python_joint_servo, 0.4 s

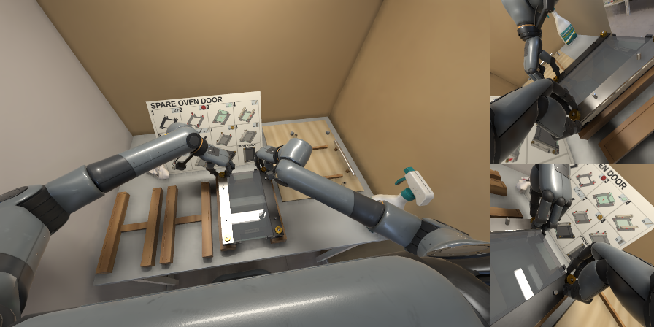R joints 11 45 -42 116 23 -56 28, 507 -138 49, 0 -1 -100, 89 46 0, 22, tips 17 28 123, 25 68 125, 6 66 125, -13 41 58. L joints 47 42 -62 95 88 -57 -49, 510 28 49, 0 1 -100, 13 99 1, 22, tips 17 -27 123, 25 -66 124, 6 -66 124, -13 -41 65. Torso joints 744. Base. Camera 120 -9 658, 57 -8 -82, -14 -99 0
right.servo_j([0.188, 0.793, -0.732, 2.023, 0.407, -0.985, 0.482])
right.gripper.move(0.022)
right.move_thumb(0.017, 0.028, 0.123)
right.move_index(0.025, 0.068, 0.125)
right.move_middle(0.006, 0.066, 0.125)
right.move_ring(-0.013, 0.041, 0.058)
left.servo_j([0.824, 0.735, -1.091, 1.659, 1.539, -0.994, -0.857])
left.gripper.move(0.022)
left.move_thumb(0.017, -0.027, 0.123)
left.move_index(0.025, -0.066, 0.124)
left.move_middle(0.006, -0.066, 0.124)
left.move_ring(-0.013, -0.041, 0.065)
torso.move(0.744)
base.move(0.000, 0.000, 0.000)

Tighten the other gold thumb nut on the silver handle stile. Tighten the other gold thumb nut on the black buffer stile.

right.servo_j([0.506, 0.990, -0.854, 1.870, 1.375, -0.887, -0.604])
right.move_index(0.025, 0.067, 0.125)
right.move_ring(-0.014, 0.041, 0.059)
left.servo_j([0.508, 0.726, -1.004, 1.909, 0.645, -0.898, 0.274])
left.gripper.move(0.023)
left.move_thumb(0.017, -0.028, 0.123)
left.move_ring(-0.013, -0.040, 0.067)
